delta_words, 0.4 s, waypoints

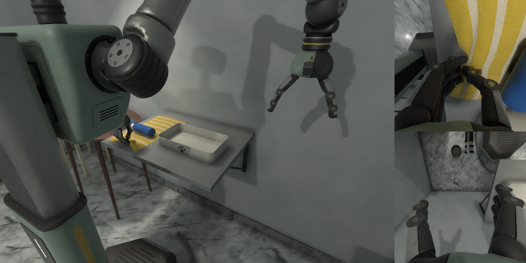R 279 193 502, 0 100 0, -88 0 47, 126, tips 0 -75 145, 23 74 147, 0 74 147, -23 74 147. L -398 513 906, -2 100 -1, 58 2 82, 0, tips 0 12 146, 23 2 146, 0 -5 148, -23 2 146. Base. Camera 1338, -1 46 89, 100 2 0

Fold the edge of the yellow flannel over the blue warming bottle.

R right 0 L left 11 up 3 near 15 tipaway 0t500487494i500502499m500508496r500503499 B500500500
